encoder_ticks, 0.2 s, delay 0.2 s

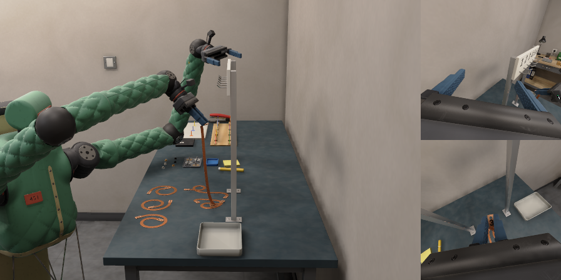R joints 124 -6 -82 85 -101 84 77, 641 410 352, 68 24 -69, 32 -95 0, 13. L joints 43 86 21 100 -83 71 -8, 538 708 548, 97 -22 -15, -24 -95 -19, 110. Torso joints 381. Camera 1744 -918 790, -60 75 -28, 78 62 -2
3462,1974,1110,3016,893,3001,2926,13,2536,3030,2285,3187,1101,2859,1954,110,381

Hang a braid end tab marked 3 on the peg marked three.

3464,2026,1164,3072,842,2887,2816,0,2536,3030,2285,3187,1100,2860,1954,110,381
